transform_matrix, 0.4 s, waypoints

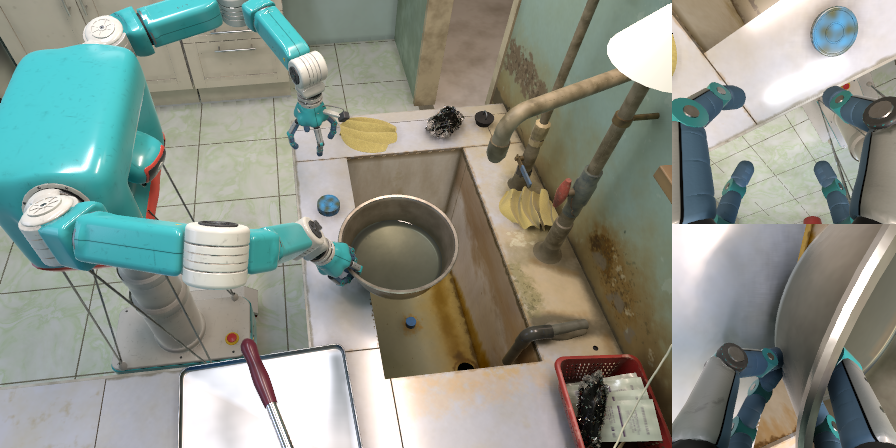R 558 -213 71, 51 13 -85, 76 -52 38, 1, tips 0 -7 120, 8 0 120, 0 7 120, -10 0 121. L 501 130 166, 1 0 -100, 26 -97 0, 80, tips 0 46 123, 46 0 123, 0 -47 123, -46 0 123. Camera 459 -843 1083, 6 60 -79, 99 -11 -1
right matrix: 0.399 0.763 0.509 0.558 0.842 -0.525 0.126 -0.213 0.363 0.379 -0.851 0.071; gripper: 0.001; thumb: 0.000 -0.007 0.120; index: 0.008 0.000 0.120; middle: 0.000 0.007 0.120; ring: -0.010 0.000 0.121
left matrix: 0.965 0.261 0.011 0.501 0.261 -0.965 0.005 0.130 0.012 -0.002 -1.000 0.166; gripper: 0.080; thumb: 0.000 0.046 0.123; index: 0.046 0.000 0.123; middle: 0.000 -0.047 0.123; ring: -0.046 0.000 0.123

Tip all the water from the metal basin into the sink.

right matrix: 0.296 0.783 0.547 0.588 0.918 -0.391 0.064 -0.244 0.264 0.483 -0.835 0.078; gripper: 0.000; thumb: -0.002 0.014 0.104; index: -0.023 -0.003 0.089; middle: -0.005 -0.017 0.102; ring: 0.027 -0.002 0.073
left matrix: 0.965 0.261 0.012 0.501 0.261 -0.965 0.005 0.130 0.013 -0.001 -1.000 0.167; thumb: 0.000 0.047 0.123; index: 0.047 0.000 0.123; ring: -0.047 0.000 0.123
